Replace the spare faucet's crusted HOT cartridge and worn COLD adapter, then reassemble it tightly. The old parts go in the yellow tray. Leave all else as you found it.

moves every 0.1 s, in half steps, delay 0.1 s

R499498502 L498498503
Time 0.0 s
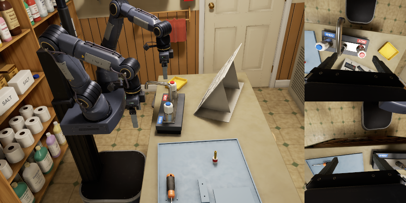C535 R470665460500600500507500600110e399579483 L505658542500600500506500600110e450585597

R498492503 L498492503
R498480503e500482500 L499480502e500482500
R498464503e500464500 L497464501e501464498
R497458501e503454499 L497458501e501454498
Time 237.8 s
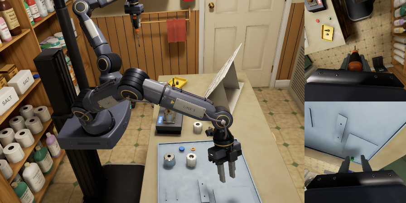C535 R551693389507593464591508540034e476611431 L466625642500600499410501543029e394586617

R512540395497528486500
R511544404496526488500
R509546428496518491500
R506542455497512493500
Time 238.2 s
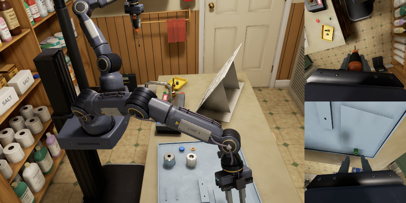C535 R554702370508592461597502523034e481627426 L466625642500600499410501543029e394586617

R502524480
hold
hold
hold
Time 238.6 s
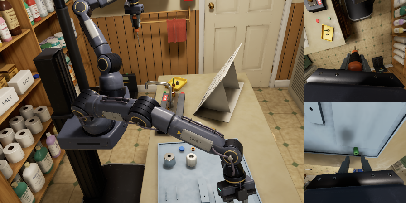C535 R554706367508591460598500521034e482631425 L466625642500600499410501543029e394586617

hold
hold
R499498502
hold
R499498502
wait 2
R501516503
R502534504
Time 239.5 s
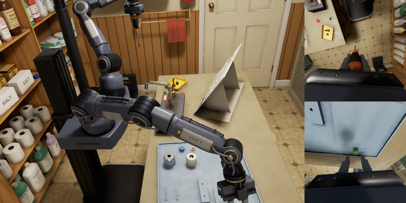C535 R555706368508591460598500521034e482632425 L466625642500600499410501543029e394586617

R503540502
R500530500
R497516501
hold
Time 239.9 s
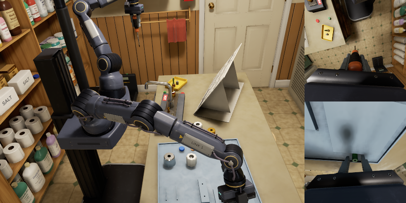C535 R555713368508591460598500521034e483636425 L466625642500600499410501543029e394586617

hold
hold
R498498499501500498466
hold
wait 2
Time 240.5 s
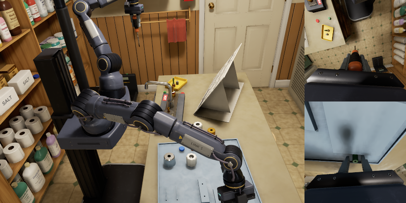C535 R555713368509591460598500521034e483636425 L466625642500600499410501543029e394586617

hold
hold
hold
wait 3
R492480516500496500500
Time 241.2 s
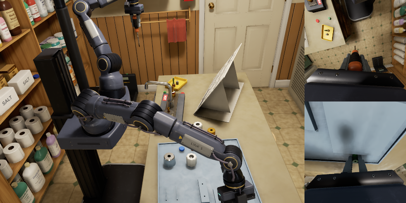C535 R555713368509591460598500521017e483636425 L466625642500600499410501543029e394586617

R485462536502492501500e479434499
R476448563502484501500e467402504
R469452586503478502500e462396509
R462456598505476503500
